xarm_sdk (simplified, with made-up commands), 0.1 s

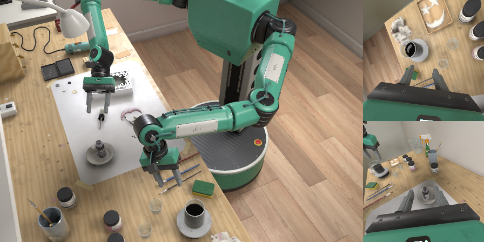R 726 -94 981, 67 57 -47, 65 -76 0, 52. L 773 313 977, -1 36 -93, 53 -78 -31, 50. Camera 1183 724 1915, -50 -44 -75, -67 75 0
right.set_servo_cartesian([726.0, -94.5, 980.9, 179.5, -61.7, 41.0])
right.set_gripper_position(404)
left.set_servo_cartesian([772.7, 313.2, 977.4, -161.4, -10.7, 30.7])
left.set_gripper_position(387)

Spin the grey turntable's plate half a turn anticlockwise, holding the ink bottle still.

finish()
